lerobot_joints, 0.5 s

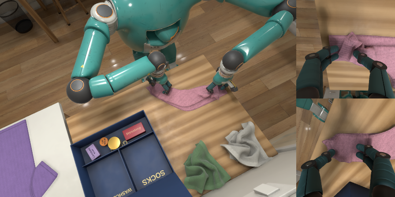R joints 104 58 -79 137 84 -83 62, 334 -101 29, -1 0 -100, 76 64 -1, 52, tips 0 -35 145, 12 34 147, -12 34 147. L joints 96 65 -70 118 -95 86 -10, 448 155 30, 1 0 -100, 8 -100 0, 36, tips 0 28 145, 12 -25 146, -12 -25 147. Torso joints 384. Base. Camera 719 -216 852, -39 5 -92, 34 94 -9
{"right_j1.pos": 104.2, "right_j2.pos": 58.3, "right_j3.pos": -79.0, "right_j4.pos": 136.5, "right_j5.pos": 84.1, "right_j6.pos": -83.2, "right_j7.pos": 61.7, "right_grip.pos": 41, "right_thumb_x.pos": 0.0, "right_thumb_y.pos": -35.2, "right_thumb_z.pos": 145.4, "right_index_x.pos": 11.5, "right_index_y.pos": 34.1, "right_index_z.pos": 146.5, "right_middle_x.pos": -11.5, "right_middle_y.pos": 34.3, "right_middle_z.pos": 146.6, "left_j1.pos": 96.4, "left_j2.pos": 64.8, "left_j3.pos": -69.6, "left_j4.pos": 117.9, "left_j5.pos": -94.7, "left_j6.pos": 86.0, "left_j7.pos": -10.2, "left_grip.pos": 28, "left_thumb_x.pos": 0.0, "left_thumb_y.pos": 27.6, "left_thumb_z.pos": 145.1, "left_index_x.pos": 11.5, "left_index_y.pos": -25.2, "left_index_z.pos": 146.5, "left_middle_x.pos": -11.5, "left_middle_y.pos": -25.2, "left_middle_z.pos": 146.5, "t1.pos": 384.3, "forward.pos": 0.0, "left.pos": 0.0, "turn_left.pos": 0.0}

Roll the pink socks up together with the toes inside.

{"right_j1.pos": 109.6, "right_j2.pos": 60.3, "right_j3.pos": -75.6, "right_j4.pos": 137.2, "right_j5.pos": 92.2, "right_j6.pos": -84.8, "right_j7.pos": 61.2, "right_grip.pos": 41, "right_thumb_x.pos": 0.0, "right_thumb_y.pos": -34.9, "right_thumb_z.pos": 145.3, "right_index_x.pos": 11.5, "right_index_y.pos": 33.8, "right_index_z.pos": 146.5, "right_middle_x.pos": -11.5, "right_middle_y.pos": 34.4, "right_middle_z.pos": 146.5, "left_j1.pos": 100.3, "left_j2.pos": 66.1, "left_j3.pos": -66.5, "left_j4.pos": 118.3, "left_j5.pos": -89.5, "left_j6.pos": 89.9, "left_j7.pos": -10.2, "left_grip.pos": 41, "left_thumb_x.pos": 0.0, "left_thumb_y.pos": 35.6, "left_thumb_z.pos": 145.1, "left_index_x.pos": 11.5, "left_index_y.pos": -34.2, "left_index_z.pos": 146.5, "left_middle_x.pos": -11.5, "left_middle_y.pos": -34.2, "left_middle_z.pos": 146.5, "t1.pos": 383.4, "forward.pos": 0.0, "left.pos": 0.0, "turn_left.pos": 0.0}
